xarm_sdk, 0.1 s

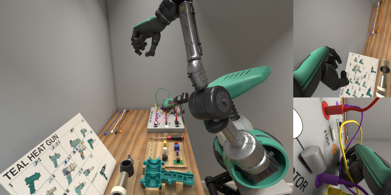R 391 -580 46, 18 -71 -68, 98 15 10, 0, tips 13 38 105, 18 59 109, 6 45 63, -10 43 56, -22 42 51. L 477 136 508, 34 20 -92, -72 68 -12, 13, tips 17 -27 107, 17 -66 107, 6 -44 75, -10 -40 66, -21 -39 59. Base. Camera 403 765 536, 10 -96 -27, -99 -9 -5
right.set_servo_cartesian([391.4, -580.4, 46.5, 171.3, 46.6, 92.3])
right.set_gripper_position(0)
right.move_thumb(13.3, 38.1, 104.6)
right.move_index(18.1, 58.6, 108.8)
right.move_middle(6.3, 45.1, 63.2)
right.move_ring(-10.0, 43.2, 56.1)
right.move_little(-21.9, 41.9, 51.0)
left.set_servo_cartesian([477.3, 136.4, 507.8, -172.6, 22.0, -130.4])
left.set_gripper_position(112)
left.move_thumb(17.4, -27.3, 106.7)
left.move_index(17.3, -66.4, 107.4)
left.move_middle(6.4, -43.5, 74.5)
left.move_ring(-9.8, -40.0, 66.1)
left.move_little(-21.3, -38.9, 59.4)
base.move(0.0, 0.0, 0.0)

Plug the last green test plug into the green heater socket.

right.set_servo_cartesian([390.7, -581.1, 41.0, 172.7, 46.2, 93.3])
right.set_gripper_position(1)
right.move_thumb(19.3, 50.1, 98.6)
right.move_index(21.1, 44.6, 98.8)
right.move_middle(6.3, 44.1, 67.2)
right.move_ring(-10.0, 41.1, 60.1)
right.move_little(-21.9, 40.9, 52.0)
left.set_servo_cartesian([479.1, 134.0, 507.8, -172.8, 22.0, -130.5])
left.set_gripper_position(111)
left.move_thumb(17.4, -26.9, 106.8)
left.move_index(17.3, -66.8, 107.4)
left.move_middle(5.6, -43.3, 74.8)
left.move_ring(-9.8, -40.1, 65.7)
left.move_little(-20.9, -39.1, 59.1)
